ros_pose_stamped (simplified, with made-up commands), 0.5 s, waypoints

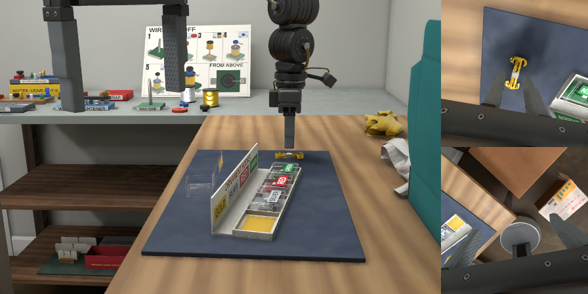R 627 -80 1068, 0 0 -100, 0 -100 0, 110. L 413 540 848, 0 0 -100, 52 -86 0, 30. Camera 987 -378 1138, -62 74 -27, 77 64 -2
right_pose: {position: {x: 0.6270, y: -0.0805, z: 1.0680}, orientation: {x: 1.000, y: 0.000, z: 0.000, w: 0.000}}
right_gripper: {position: 0.1100}
left_pose: {position: {x: 0.4126, y: 0.5403, z: 0.8480}, orientation: {x: 0.963, y: 0.268, z: -0.001, w: 0.002}}
left_gripper: {position: 0.0303}

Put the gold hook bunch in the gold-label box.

right_pose: {position: {x: 0.6274, y: -0.0809, z: 1.0677}, orientation: {x: 1.000, y: 0.000, z: 0.000, w: 0.000}}
left_pose: {position: {x: 0.4146, y: 0.5378, z: 0.8287}, orientation: {x: 0.964, y: 0.267, z: -0.001, w: 0.001}}
